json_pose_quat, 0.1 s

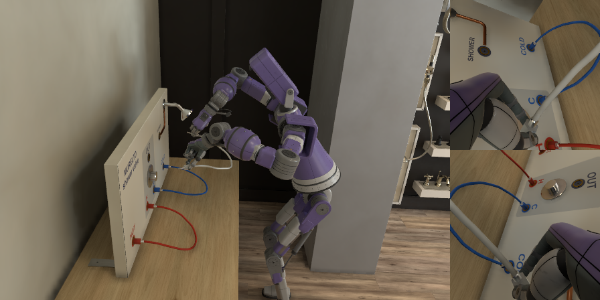R 519 -12 1130, 43 -41 -80, 44 87 -21, 7, tips 15 29 124, 16 56 125, 6 45 63, -10 42 56. L 508 343 1129, 47 36 -81, -49 87 10, 5, tips 17 -32 124, 16 -60 125, 6 -45 63, -10 -43 55. Base. Camera 322 1800 1875, 2 -91 -42, -100 -4 3
{"right": {"position": [0.519, -0.012, 1.130], "rotation": [0.267, 0.189, 0.930, -0.168], "gripper": 0.007, "thumb": [0.015, 0.029, 0.124], "index": [0.016, 0.056, 0.125], "middle": [0.006, 0.045, 0.063], "ring": [-0.010, 0.042, 0.056]}, "left": {"position": [0.508, 0.343, 1.129], "rotation": [0.283, -0.229, 0.923, 0.123], "gripper": 0.005, "thumb": [0.017, -0.032, 0.124], "index": [0.016, -0.060, 0.125], "middle": [0.006, -0.045, 0.063], "ring": [-0.010, -0.043, 0.055]}, "base": [0.000, 0.000, 0.000]}

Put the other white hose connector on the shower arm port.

{"right": {"position": [0.533, 0.025, 1.147], "rotation": [0.268, 0.115, 0.943, -0.158], "gripper": 0.000, "thumb": [0.020, 0.068, 0.106], "index": [0.024, 0.021, 0.104], "ring": [-0.010, 0.042, 0.057]}, "left": {"position": [0.526, 0.339, 1.146], "rotation": [0.287, -0.152, 0.941, 0.096], "gripper": 0.000, "thumb": [0.021, -0.069, 0.106], "index": [0.024, -0.025, 0.106]}}
